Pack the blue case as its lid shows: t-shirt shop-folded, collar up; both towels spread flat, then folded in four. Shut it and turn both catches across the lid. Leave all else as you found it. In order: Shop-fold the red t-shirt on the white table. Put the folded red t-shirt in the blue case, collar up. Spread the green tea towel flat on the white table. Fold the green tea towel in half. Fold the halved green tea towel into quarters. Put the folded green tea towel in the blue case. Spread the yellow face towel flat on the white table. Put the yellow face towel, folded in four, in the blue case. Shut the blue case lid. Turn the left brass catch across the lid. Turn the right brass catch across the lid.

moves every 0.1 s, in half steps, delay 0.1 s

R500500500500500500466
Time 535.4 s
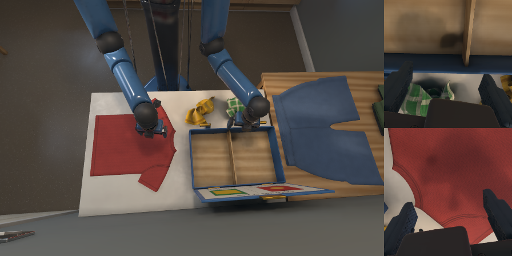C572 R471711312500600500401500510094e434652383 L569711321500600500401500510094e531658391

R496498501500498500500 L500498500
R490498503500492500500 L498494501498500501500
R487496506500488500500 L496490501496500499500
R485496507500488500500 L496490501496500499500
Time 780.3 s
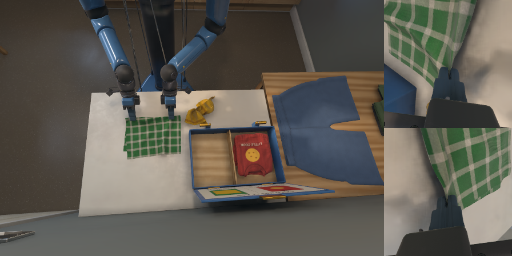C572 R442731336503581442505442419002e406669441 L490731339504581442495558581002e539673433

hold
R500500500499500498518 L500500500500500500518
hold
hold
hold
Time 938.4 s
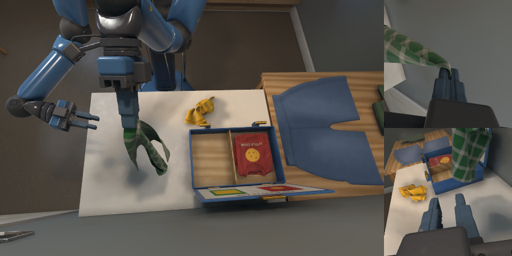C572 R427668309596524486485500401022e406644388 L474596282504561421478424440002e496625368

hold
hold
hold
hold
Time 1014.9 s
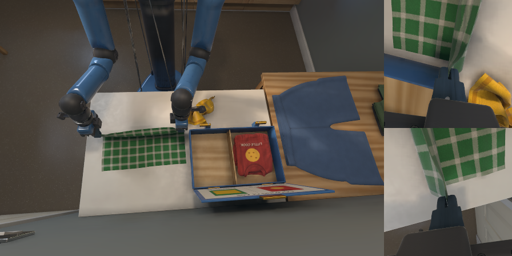C572 R410713309501599483506483402002e417683393 L501713317500599483494517598002e521683398

R503510457513500500500 L505510461513500500500
R503514457513500500500 L503514461511500501500
R502516460511500501500 L501516462511500501500
R503518461511500501500 L501518464511500501500
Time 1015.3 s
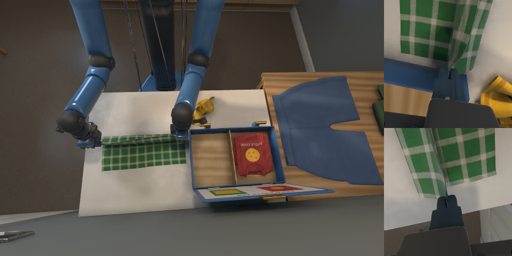C572 R411716299501600492506492400002e417679380 L502716308500600492494508600002e519679387

R503518463511500501500 L503518468511500501500
R502518466511500501500 L503518470511500501500
R501518470513500502500 L504518472513500500500
R502518472515500502500 L502518474515500502500
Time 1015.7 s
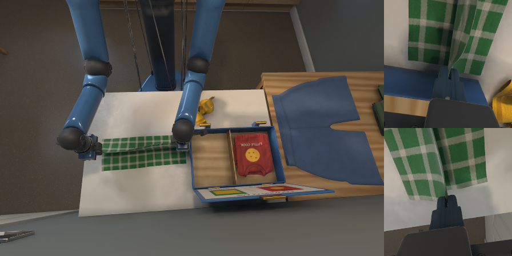C572 R411720291500600501506501400002e416674369 L503720300500600501494499600002e518675377

R502518474515500502500 L501518477515500502500
R501520477515500500500 L502520479515500500500
R502520479513500500500 L500520481513500500500
R500518481511500501500 L501518483513500500500
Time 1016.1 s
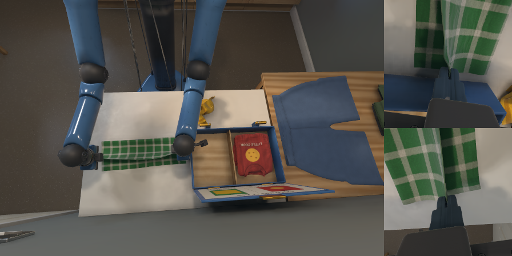C572 R412724285500599513506513401002e416666358 L503724295499599513494487599002e518668366

R501518483511500501500 L502518485511500501500
R502518485511500501500 L502518487511500501500
R502516487509500501500 L500516487509500501500
R501514489509500501500 L501514489509500501500
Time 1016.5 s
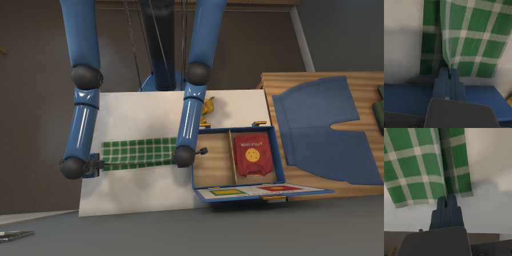C572 R412729281499598522506522403002e416657347 L503729292499598522494478597002e517660357

R501514489506500500500 L501512491506500500500
R500510494506500500500 L500508494504500501500
L499504498
L500502500502500499500
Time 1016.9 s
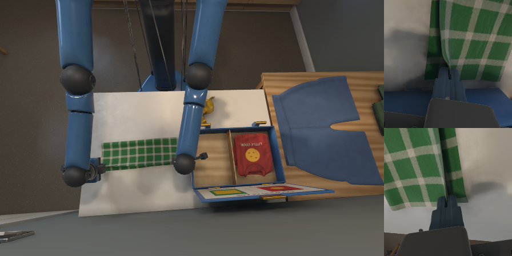C572 R412732279499596527505527404002e416642336 L503732289498596527495473596002e516651349

hold
hold
R501500502
Re501508504
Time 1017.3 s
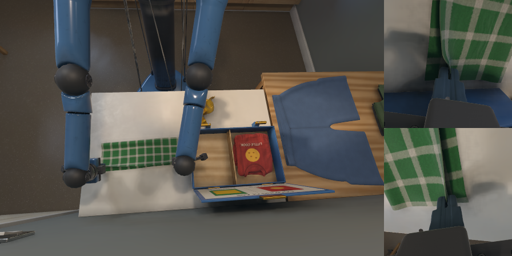C572 R412732279498596527505527404002e416639334 L503732289498596528495472596002e516650348

hold
hold
L501498502
R500498500e499490496
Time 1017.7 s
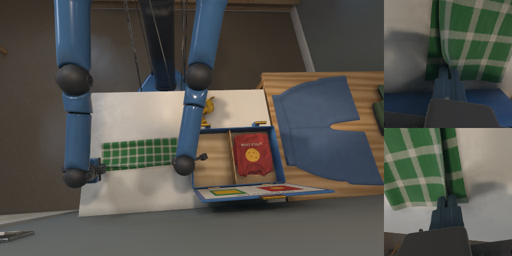C572 R412732279498596527506527404002e416640335 L503732289498596528495472596002e516650348

Re499490496 L499498504
hold
hold
hold
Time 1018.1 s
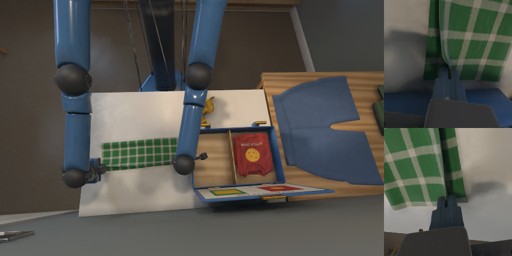C572 R412732279499596527506527404002e416639334 L503732290498596528495472596002e516652349

R499498503500500500518 L500500500500500500518
Re500502500
hold
R500498500
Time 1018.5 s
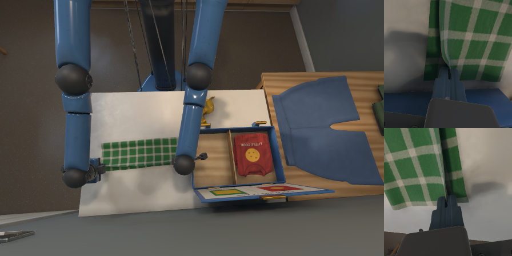C572 R412732279499596527506527404002e416639334 L503732290498596528495472596002e516651349

L501498502
hold
hold
hold
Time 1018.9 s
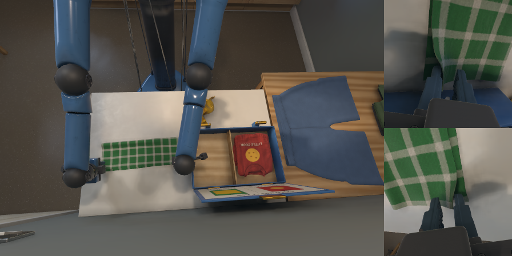C572 R412732279499596527505527404020e416639334 L503732290498596528495472596020e516651349

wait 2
R501500491496500499500e500516508 L500500494496500499500
R500500481489500499500e502532518 L502500485492500500500
R500500479487500500500e501536523 L500500481489500499500
R501500477485500498500 L502498479487500500500
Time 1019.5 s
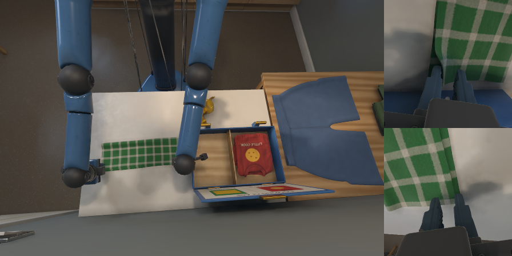C572 R412732276499597523506523403020e416642336 L504732288498597524495476597020e516652349

R500500475483500499500 L502500479485500498500
R500500473481500500500 L502500479483500499500
R500498475481500500500 L501496477483500499500
R499494477481500500500 L500492475483500499500
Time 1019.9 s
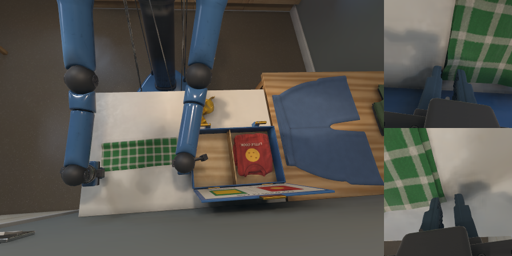C572 R412732271499600510506510401020e416649341 L504732283499599512494488599020e516655352

R498484480483500499500 L498482473483500499500
R498474482485500498500 L497476478485498500500
R497468490489500499500 L493472485491494499500
R496468501496502499500 L492470494496488499500
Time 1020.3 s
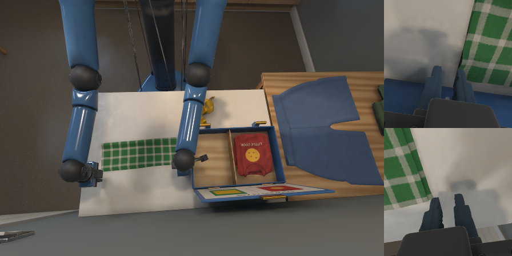C572 R412728266500600497506497400020e416656346 L503728277499600501493499600020e517658355

R497466511497504499500 L487468500498482501500
R495462518498504501500 L483468505498480501500
R493460525498504501500 L477468507498478501500
R493458531497504499500 L475468508500478500500
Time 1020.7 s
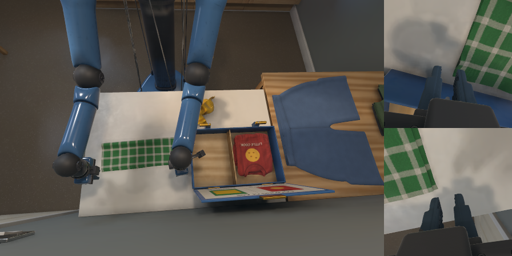C572 R411720269500600495503495400020e416661351 L500721277500600499480501598020e515659356

R493460538499504498500 L471466507500478500500
R492464542500504500500 L469468508500478500500
R495470544500506500500 L469476510500476500500
R495476544498506501500 L469482510500476500500
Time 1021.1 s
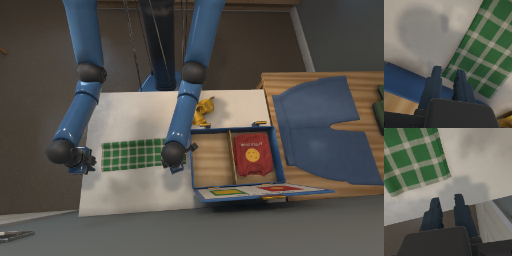C572 R410711277500600494500494400020e415667358 L494714279500600499463501593020e513660357

R497484543498504501500 L469490510500474500500
R499492542497504499500 L469496510500472500500
R498496540497504499500 L472498511500470500500
R496496541497504499500 L473500513500470500500
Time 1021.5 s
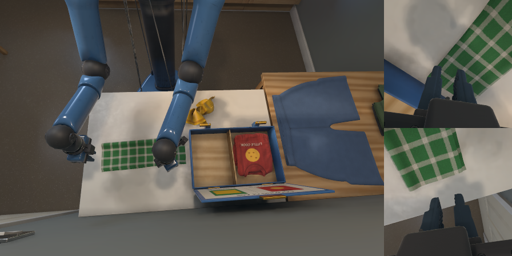C572 R409708287501600491496491400020e415673367 L487712281500600499445501583020e510660358

R499496542497506499500 L473500513500470500500
R499496544497506499500 L473500513500470500500
R500496546497504499500 L473500513501470502500
R500496546497504499500 L473500515501470502500
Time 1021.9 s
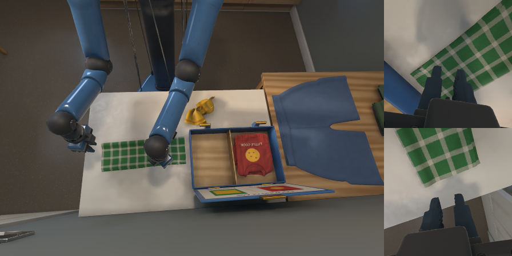C572 R408707296501599489492489401020e416678376 L481712284501600499427501568020e507660360

R502498546496504499500 L473500515500470500500
R502498546496504499500 L473502515500472500500
R500498548497504499500 L475502514500472500500
R500498548498504501500 L476500516500472500500
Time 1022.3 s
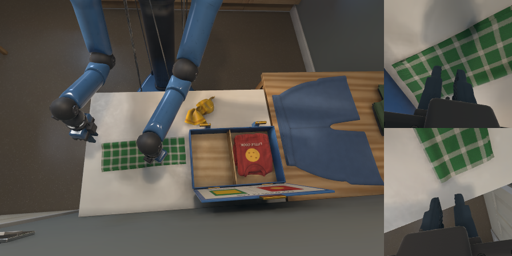C572 R409707306501599486489486402020e416682386 L475713287500600499413501550020e504661361

R502498546498504501500 L476500516501474502500
R503498543497504499500 L477502513501476502500
R503498543497504499500 L477502513500476500500
R503498543497504499500 L478502515500476500500
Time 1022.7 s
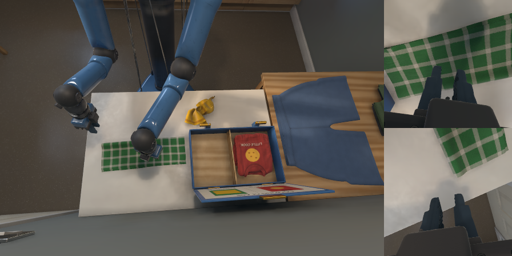C572 R409706316501599483486484402020e417684396 L470713290500600499405500532020e502662363

R502500541497504499500 L479502515500478500500
R502500539 L479502515500480500500
R503498537498502501500 L481502514501480502500
R503498537498504501500 L483502512503480501500
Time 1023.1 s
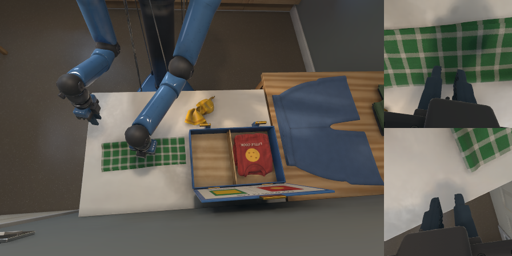C572 R410706325501598482484482403020e418686405 L465714293500600499401500515020e500663365

R502500535497504499500 L485502511502482499500
R503500530 L485502511500484500500
R502500527 L487504510500486500500
R502500527500502500500 L488502510500488500500
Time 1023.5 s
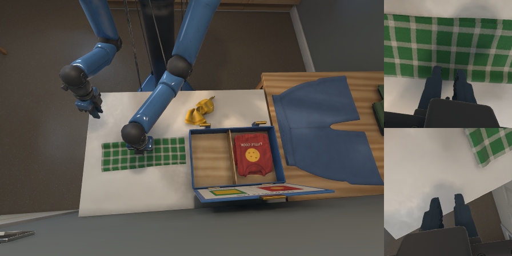C572 R410706333501598480481481404020e419686413 L462714296500600500400500502020e499663366

R503500522 L490502507500490500500
R502500518498502501500 L492502507500492500500
R501500510 L495500504500494500500
hold
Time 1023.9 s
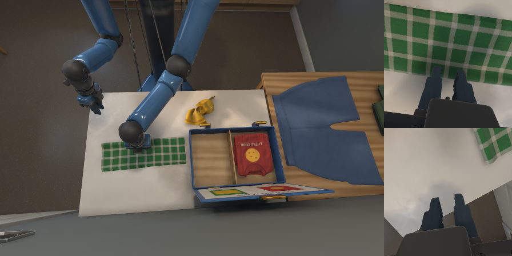C572 R411706337501598479480480404020e420686419 L460715297500600500400500495020e498663367

hold
R500498500
hold
L500502500500500500527
L501510502
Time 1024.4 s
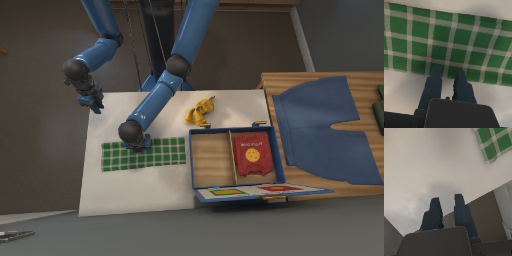C572 R411706337501598479480480404020e420686420 L459715297500600500400500494020e498663367

L501518502
L501526502
L500530500
L501534502
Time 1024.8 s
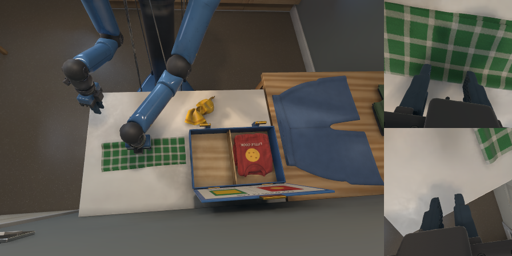C572 R411706337501598479480480404020e420686420 L460719298500600500400500494047e498664367

L501534502
L501536504
L501534504
L501532502
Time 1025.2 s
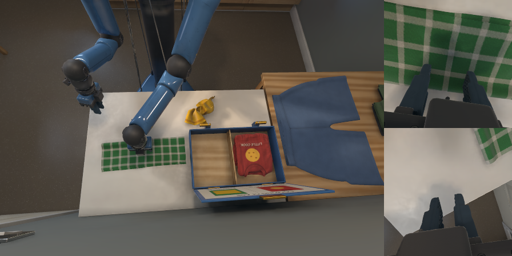C572 R411706337501598479480480404020e420686419 L460727298500600500400500494047e498664368

L498526501
L500520500
L501512502
hold
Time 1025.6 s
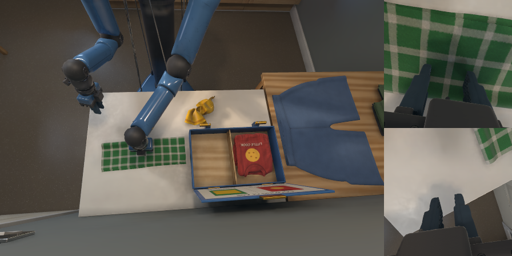C572 R411706337501598479480480404020e420686419 L460733298500600500400500494047e498664367

hold
L500500500
hold
hold
L500500500
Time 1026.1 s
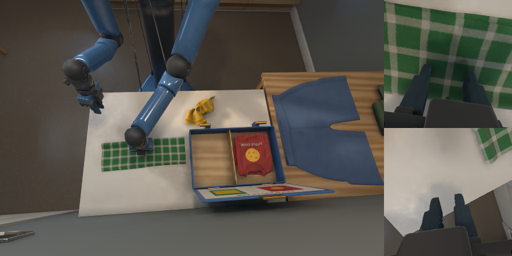C572 R411706337501598479480480404020e420686420 L460733298500600500400500494047e498664367

L500504500
L500506500
L500508500
L500506500
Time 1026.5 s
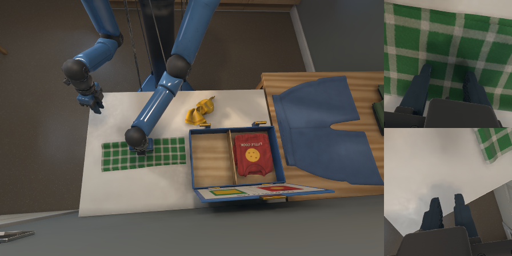C572 R411706337501598479480480404020e420686420 L460734298500600500400500494047e498664367

hold
hold
L501498502500500500492
hold
L500500500
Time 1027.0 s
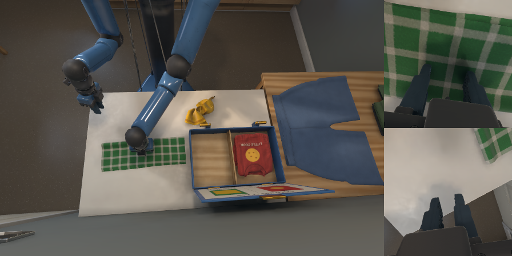C572 R411706337501598479480480404020e420686419 L460735299500600500400500494047e498664367

hold
L500500500498500501492
hold
L500500500500500500492
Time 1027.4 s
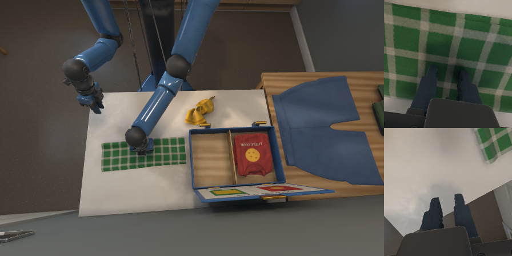C572 R411706337501598479480480404020e420686419 L460735298500600499400500494031e498664368

hold
L500498500500500500492
hold
L500500500500500500494
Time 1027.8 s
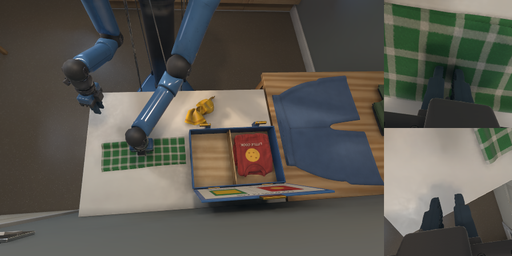C572 R411706337501598479480480404020e420686420 L460735298500600500400500494015e498664367

hold
L500498500500500500497
hold
L501502502
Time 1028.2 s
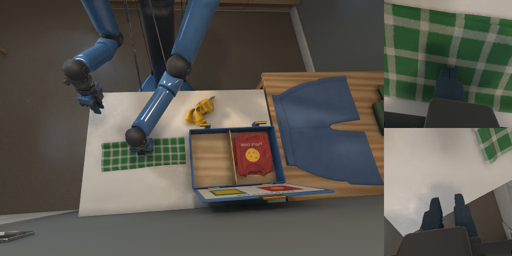C572 R411706337501598479480480404020e420686419 L460735298500600500400500494000e498664367

L501506502
L500508500
L500506500
L500508500
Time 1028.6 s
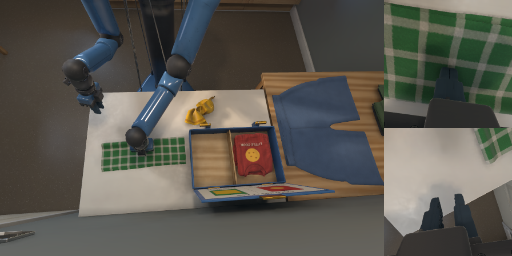C572 R411706337501598479480480404020e420686419 L460736298500600500400500494000e498664367

hold
hold
hold
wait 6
L501494497
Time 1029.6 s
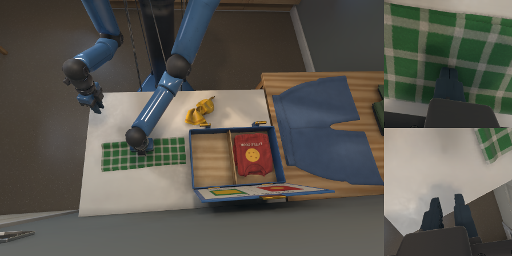C572 R411706337501598479480480404020e420686420 L460736298500600500400500494000e498663367

L502482493503502501500
L500484494
L499492498500500500500
R501500502
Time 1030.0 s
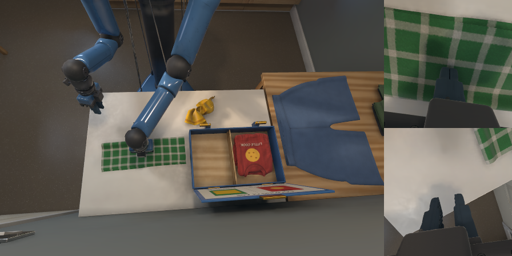C572 R411706337501598479480480404020e420686419 L460733297500600501400500495000e498663366

hold
L500500500500500500540
L500500500500500500540
L500500500500500500540
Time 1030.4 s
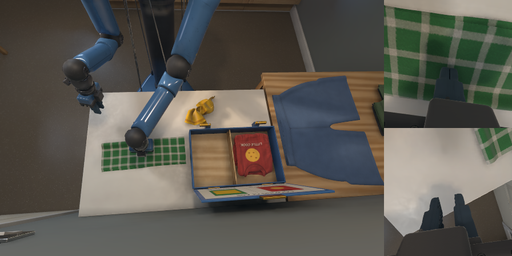C572 R411706337501598479480480404020e420686420 L460733298500600501400500495000e498663366

L500500500500500500540
L500498500500500500540
L500498500500500500540
L500500500500500500540
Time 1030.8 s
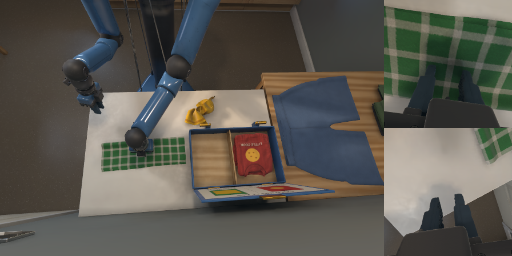C572 R411706337501598479480480404020e420686420 L460733297500600501400500495042e498663366

L500500500500500500535
hold
hold
hold
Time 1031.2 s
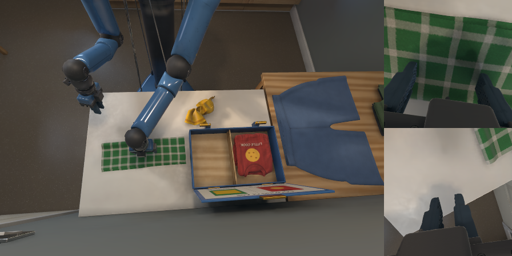C572 R411706337501598479480480404020e420686420 L460733297500600501400500495084e498663366

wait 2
L499502498
L501504496
L501506496
L501508496
hold
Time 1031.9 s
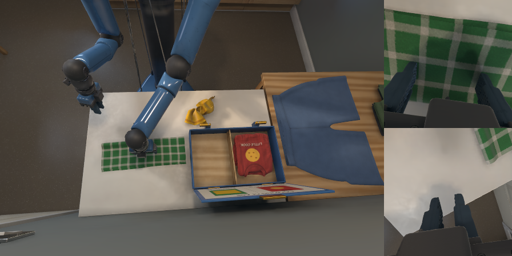C572 R411706337501598479480480404020e420686420 L460734297500600501400500495084e498662365

L500500500
hold
hold
L500500500
L500504500
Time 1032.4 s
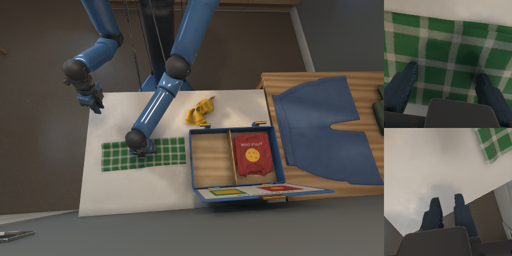C572 R411706337501598479480480404020e420686420 L460735296500600501400500495084e497662365

L500508500
L500508500
hold
hold
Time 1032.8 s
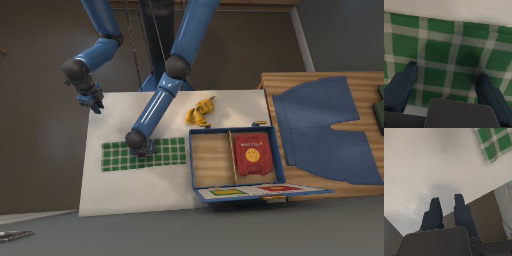C572 R411706337501598479480480404020e420686420 L460736296500600500400500495084e497661365

hold
L501506502500500500492
hold
L501508502
hold
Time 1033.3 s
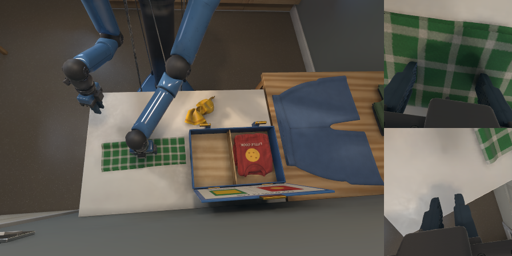C572 R411706337501598479480480404020e420686420 L460736296500600500400500495084e497661365

L501508502500500500492
hold
L501510502502500499492
hold
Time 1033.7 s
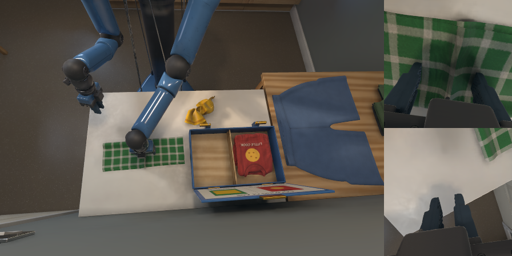C572 R411706337501598479480480404020e420686420 L460736296500600500400500495072e497661365

L503510501500500500492
L503508503
L503508503500500500492
hold
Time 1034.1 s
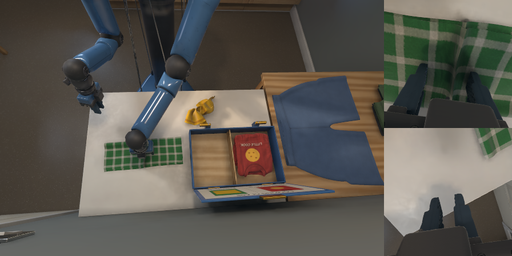C572 R411706338501598479480480404020e420686420 L460736296500600500400500495056e497661365

L501510502502500499492
hold
L501508504500500500492
hold
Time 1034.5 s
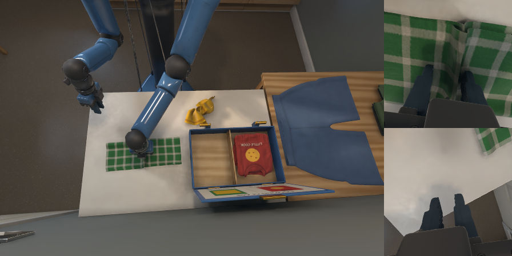C572 R411706338501598479480480404020e420686420 L460736296500600500400500495041e497661364

L503510503502500499492
hold
L501510504502500499492
hold
